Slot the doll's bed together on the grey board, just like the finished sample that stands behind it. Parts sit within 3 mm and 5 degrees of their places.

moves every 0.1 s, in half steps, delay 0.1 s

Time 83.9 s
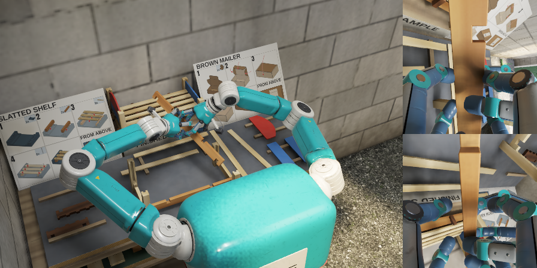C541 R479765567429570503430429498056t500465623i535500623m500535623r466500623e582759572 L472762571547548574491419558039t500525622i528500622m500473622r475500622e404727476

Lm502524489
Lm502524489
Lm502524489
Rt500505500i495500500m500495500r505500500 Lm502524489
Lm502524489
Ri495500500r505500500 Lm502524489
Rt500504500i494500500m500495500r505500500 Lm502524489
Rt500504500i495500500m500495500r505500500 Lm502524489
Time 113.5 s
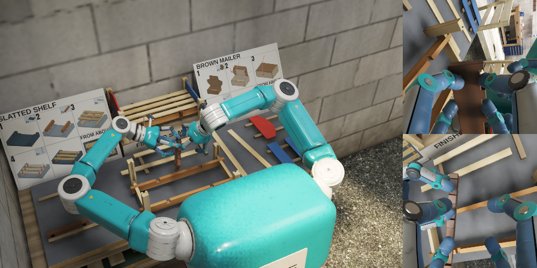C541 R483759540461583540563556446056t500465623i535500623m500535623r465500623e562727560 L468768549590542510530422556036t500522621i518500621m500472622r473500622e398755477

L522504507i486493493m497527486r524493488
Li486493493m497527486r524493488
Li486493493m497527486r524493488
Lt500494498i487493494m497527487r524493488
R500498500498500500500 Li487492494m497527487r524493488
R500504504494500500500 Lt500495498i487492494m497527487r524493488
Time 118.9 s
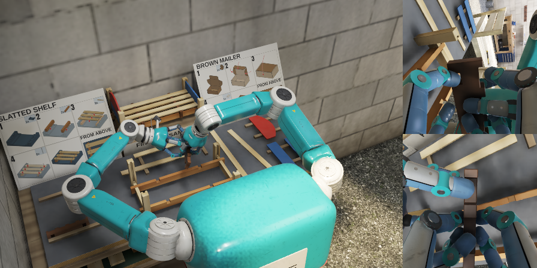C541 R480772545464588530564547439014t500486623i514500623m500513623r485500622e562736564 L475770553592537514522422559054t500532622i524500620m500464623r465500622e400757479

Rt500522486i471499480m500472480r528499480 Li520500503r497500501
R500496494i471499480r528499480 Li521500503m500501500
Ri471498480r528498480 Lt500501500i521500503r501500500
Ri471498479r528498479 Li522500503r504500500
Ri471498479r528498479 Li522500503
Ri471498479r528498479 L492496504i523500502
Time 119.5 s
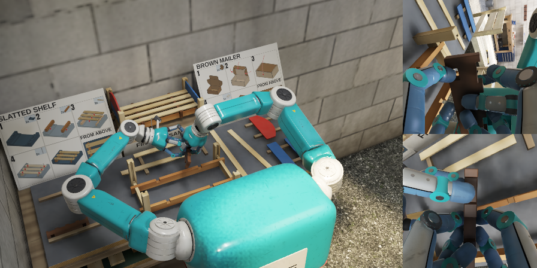C541 R480772546464588530564547439013t500487623i514500623m500513623r485500622e562737564 L475770552592537514522422559055t500534623i530500622m500466623r464500623e400757479

Ri471498480r528498480 L482492501i524500502
Ri471498480r528498480 L464486501
Ri471498480r528498480 L454480492502500500500i508500501
Ri471498480r528498480 L449480484510500504500i489500500
R502498498i471498480r528498480 L451484478518502507500i484500499
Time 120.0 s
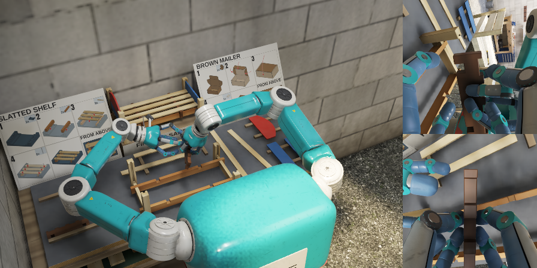C541 R480772545464588530564547439013t500487623i514500623m500513623r485500622e562736564 L467767551592537515522421558055t500534623i551500624m500466623r466500623e398757476

R506504496500496496500i471498480r528498480 L459490469530506513500i486500499
R514514496500492490500i471498480r528498480 L469498461543508517500i492500499e476486443
R526530495501482480500i471498480m500472479r528498479 L480504455551508522500e476494439
R538544493501474472500i471498480r528498479 L484508451555508524500e476498429
R546556492501470466500i471498480r528498479 L486510449557510524500
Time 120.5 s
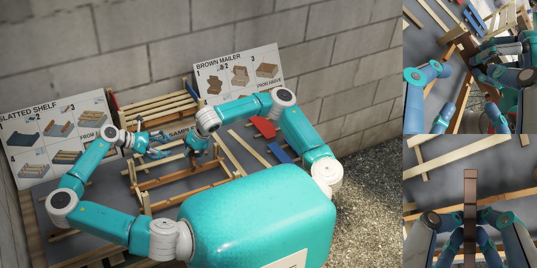C541 R484777544471592527575539447013t500487623i514500623m500513623r485500622e562738564 L458768542586545525539411525055t500534623i535500623m500466623r466500623e392754463

R546560490501470466500i471498480r528498479 L486508451557510524500
R538562491501474472500i471498480r528498479 L484510449557510522500
R524550495501482480500i471498480r528498479 L484510451555508522500
R512534496i471498480r528498479 L488508456551508522500
R506518496500498496500i471497480r528498479 L489506462545508520500
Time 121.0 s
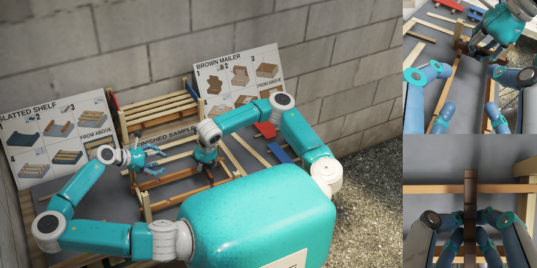C541 R494793543489597523592519465013t500487623i514500623m500513623r485500622e563744566 L453771529578546543559423476055t500534623i535500623m500466623r466500623e388755442

R502506498i471497480r528497479 L491506472534506513500
Ri471497480r528497479 L495504480522504509500e503488466
R500498500i471497480r528497479 L496500490512502504500e503490484
Ri471497480r528497479
Ri471497480r528497479
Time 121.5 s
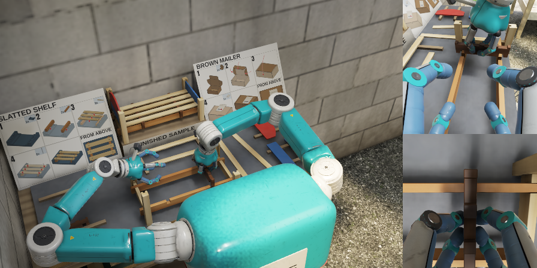C541 R494794543490597523592518466013t500487623i514500623m500513623r485500622e563745566 L452772524575543550565437457055t500534623i535500623m500466623r466500623e388753430

Ri471497480r529497479
Ri471497480r529497479
R502502498500498502500i471497480r529497479
R502506496500498504500i471497480r528497479
R502508496i471497480r529497479
R500508498502498502500i471497480r529497479
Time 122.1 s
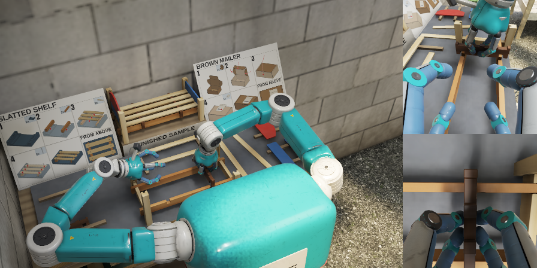C541 R494796543488597523592519466013t500487623i514500623m500513623r485500622e564746567 L452773524575543550565437457055t500534623i535500623m500466623r466500623e388753430

R500510498i471497480r529497479
R500510498i471497480r529497479
R500508500i472497480r529497479
R500508500i472497480r529497479
R500504500i472497480r529497479
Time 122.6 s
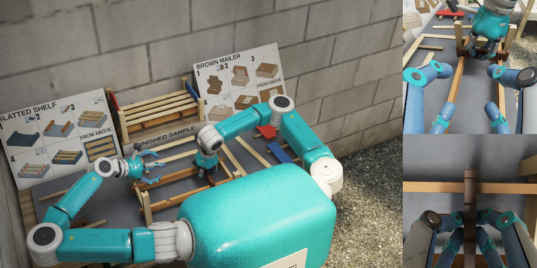C541 R494799543487596524592520467013t500487623i514500623m500513623r485500622e564748567 L452773524575543550565437457055t500534623i535500623m500466623r466500623e388753430

R498502500i472497480r529497479
R500500498i472497480r529497479
Ri472497480r529497479
R506498496i472497480r529497479
R506500496i472497480r529497479
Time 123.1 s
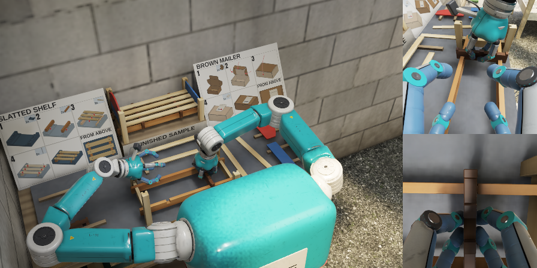C541 R494800543487596524592520468013t500487623i514500623m500513623r486500622e563748567 L451773524575543550565437457055t500534623i535500623m500466623r466500623e388753430

R502500498i472497480r529497479
R498500500i472497480r529497479
R496500500i472496480r529497479
R496502502i472496480r529497479
Rt500518489i476496485m499476483r525496483
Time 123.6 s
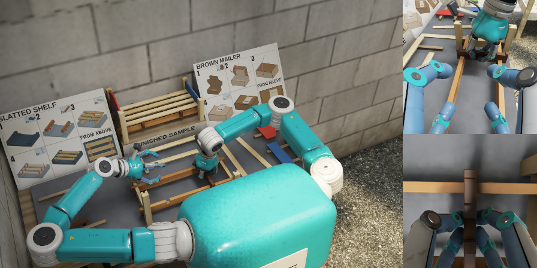C541 R494800543487596524592520467013t500487623i514500623m500513623r486500622e563749567 L452773524575543550565437457055t500534623i535500623m500466623r466500623e388753430

R502500498t500516491i478496488m499478486r522496486
R504502496t500518489i476496485m499476483r525496483
R506502496t500521487i473496482m499473481r528496480
R502498498t500518489i477496485m499477484r524496484
R498498500t500517490i477496486m499477485r524496484
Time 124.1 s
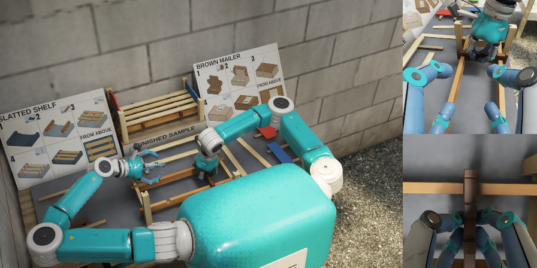C541 R494801543487596524592521467013t500487623i514500623m500513623r486500622e564749567 L451773524575543550565437457055t500534623i535500623m500466623r466500623e388753430

R498502500t500518489i475496484m499476483r525496483
R500506498t500519489i475496485r525496483
R500508498i475496485r525496483
R500508498i475496485r525496483
Ri475496485r525496483
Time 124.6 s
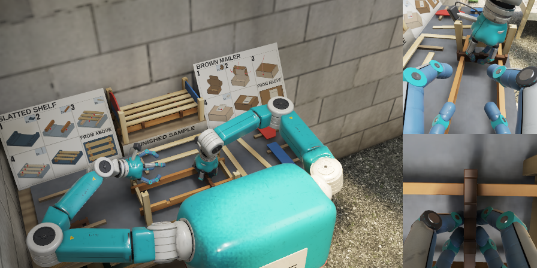C541 R494803543487596524592520467013t500487623i514500623m500513623r486500622e563750567 L452773524575543550565437457055t500534623i535500623m500466623r466500623e388753430

Rt500516491i478496487m499479486r523496485
R500498498t500518489i475496484m499476484r525496483
Rt500519489i475496485r525496483
Ri475496485r525496483
Ri475496484r525496483
Rt500518489i475496484r525496483
Ri475496484r525496483
Rt500511495i485497493m500486492r515498492 L498494500498498502500t500493500i494500500m500505500r505500500
Rt500501500i498500500m500499500r502500500 L492488504494492504500t500491500
Rt500499500i501500500m500501500r499500500 L484480509490482508500t500496500m500505500r505500500
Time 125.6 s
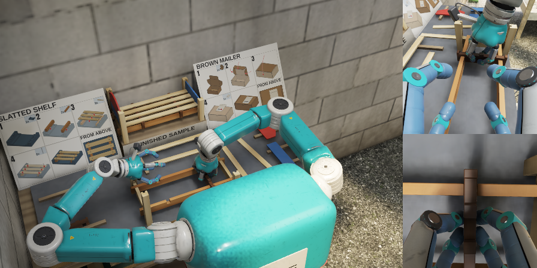C541 R494803543487596524592521467014t500486623i514500623m500513623r485500622e563750567 L451772524575544550565437458053t500533623i534500623m500466623r466500623e388752430

Rt500498500i502500500m500502500r497500500 L474470513484472511500t500496500i494500500m500505500r506500500
R502498500t500497499i503500499m500503499r496500499 L465460519477464515500m500505500r505500500
R502496500t500493499i507500499m500507499r493500499 L459456525473458517500t500495499i493500498m500506498r507500498
R500490500t500485499i515500499m500515499r484500500 L455456528471452519500t500499500i498500500m500502500r502500500
R500478498t500487500m500513501r488500501 L455466526471450519500t500496499i493500498m500506498r507500498
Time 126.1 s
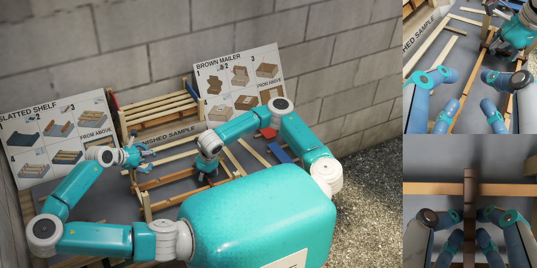C541 R494803543487596524592520468021t500483623i517500623m500517623r482500622e564750567 L444765528557558558578439484039t500526623i526500623m500473623r474500623e390742431

R500460500498500502500t500493500i509500500m500508501r493500501 L453474528471450521500t500501501i501500501m500500501r499500501
R502440502498500504500i503500501 L455486528471450521500
R502422506494500508500 L455492528471450519500i503500501
R502408508490500514500 L455494528473452519500
R502398514485500520500i499500500 L457494529473454519500
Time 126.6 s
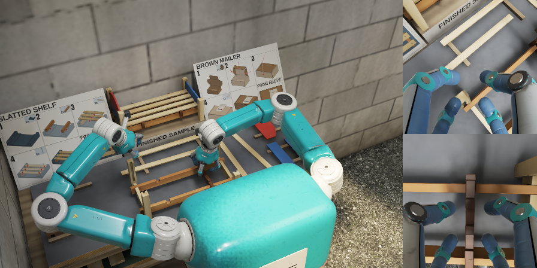C541 R494793543485596522592522467046t500470623i530500623m500529623r470500623e566744567 L430759536518581557582456537035t500524623i524500623m500476623r476500623e391736446

R503390516481500525500 L461496527475458519500
R503388518479500527500 L467496521479466515500
R501388518477500527500 L478496513486474510500
R501386518477500527500 L486496506492484506500
R503388518479500527500 L496498502498494504500
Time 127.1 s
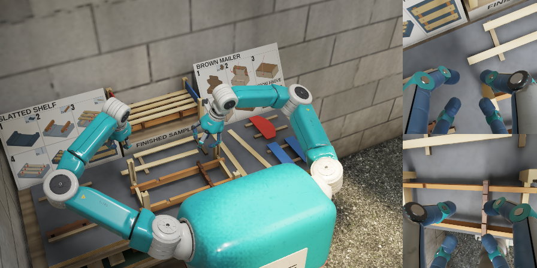C541 R494765547465593506586535462046t500470623i530500623m500529623r470500623e578738569 L419759542487592537565479573036t500525623i525500623m500476623r475500623e396731462

R501390516479500527500e526482499 L500498498
R502402514481500525500e518478497
R502420512485498520500
R502442508490500514500
R500466504494500508500
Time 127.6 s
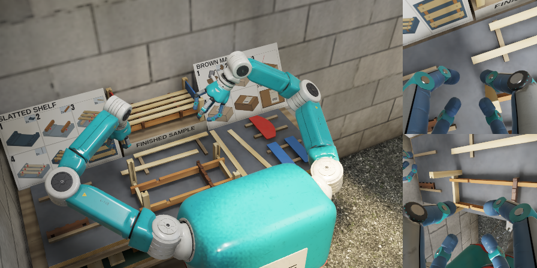C541 R494736552444582489576546455046t500470623i530500623m500529623r470500623e583733569 L418759543483592535562482576036t500525623i525500623m500476623r475500623e397731463

R500484500498500504500
hold
hold
hold
B497500508
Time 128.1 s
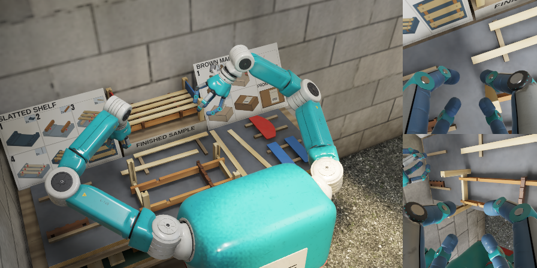C541 R494730553439578485574548453046t500470623i530500623m500529623r470500623e583733569 L418759543484592535562482576036t500525623i525500623m500476623r475500623e397731463

B491500523
B484500541
R500494490 L500494492 B479501554
L500496494 B477502565
B476503571
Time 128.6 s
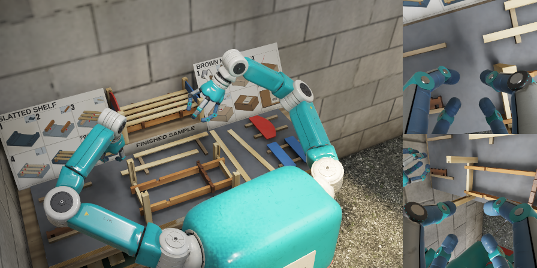C541 R488730541441578479579549462046t500470623i530500623m500529623r470500623e576733567 L413759523480592533553482583036t500525623i525500623m500476623r475500623e400731445

L498500500 B477505572
B481506569
B487508558
B494510539
L500500504
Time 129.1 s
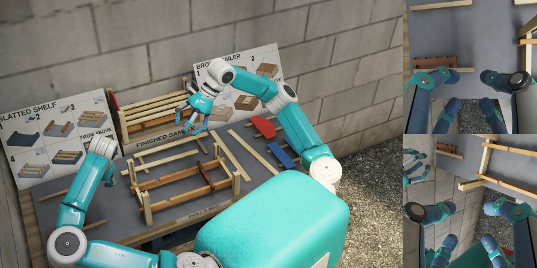C541 R479730524446578469584548476046t500470623i530500623m500529623r470500623e562732565 L409759493475592529538482591036t500525623i525500623m500476623r475500623e410731412

R502498502 L502496504
R506496500 L504496502
hold
hold
L500498500
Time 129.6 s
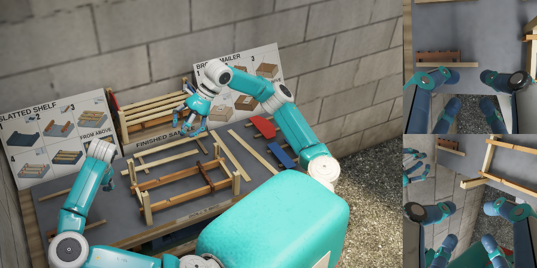C541 R479730522447578468585548477046t500470623i530500623m500529623r470500623e559732565 L408759490474592528536482591036t500525623i525500623m500476623r475500623e412731408

hold
hold
hold
L498512500498500498500 B500500500
L496530500
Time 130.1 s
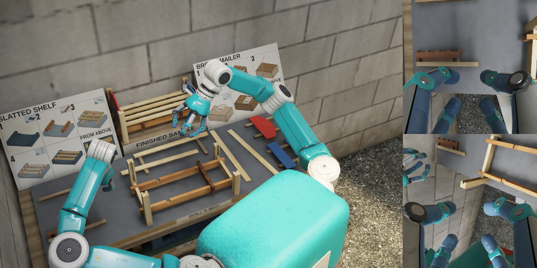C541 R478730522447578468585548478046t500470623i530500623m500529623r470500623e559733565 L408759490474592528536482592036t500525623i525500623m500476623r475500623e413731407

L496550498496498496500
L490572504492500492500
R500500504 L486594508490500490500
L488598506490500490500
L490592502492498490500
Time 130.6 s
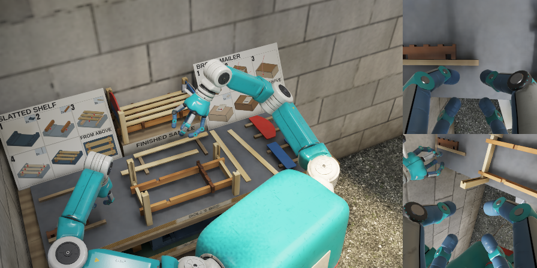C541 R478730522447578468585548478046t500470623i530500623m500529623r470500623e559733565 L405779490480596522534486593036t500525623i525500623m500476623r475500623e411738408

L490580504492498492500
L492560502494500494500
L496536500496500496500
L500516500
hold
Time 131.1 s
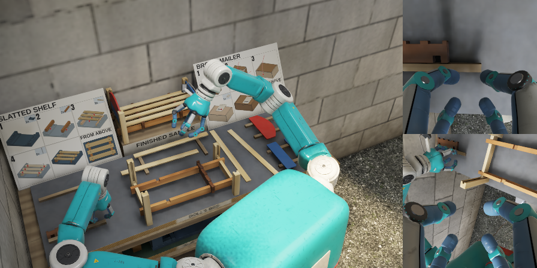C541 R478730522447578468585548478046t500470623i530500623m500529623r470500623e559733565 L403796491486598516533490594036t500525623i525500623m500476623r475500623e409747411

hold
L500496496
L500498496
R500496498 L496508500494498496500
L492522506488498490500
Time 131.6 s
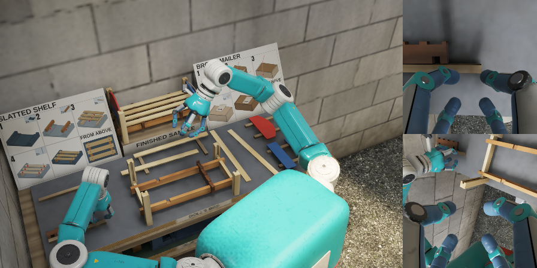C541 R478730522447578468585548478046t500470623i530500623m500529623r470500623e559733565 L403797491486598515533490594036t500525623i525500623m500476623r475500623e409747412

L490536512482500485500
L488546512480500485500
R502498498 L492548510486498490500
L494542506490498492500
L498528502
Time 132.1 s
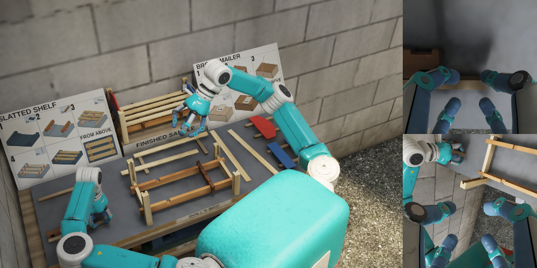C541 R478730523447578468585548478046t500470623i530500623m500529623r470500623e559733565 L400809494498600501531499595036t500525623i525500623m500476623r475500623e410753422

L500516500
L500506498
hold
hold
Lt500495500i496500500m500504500r505500500
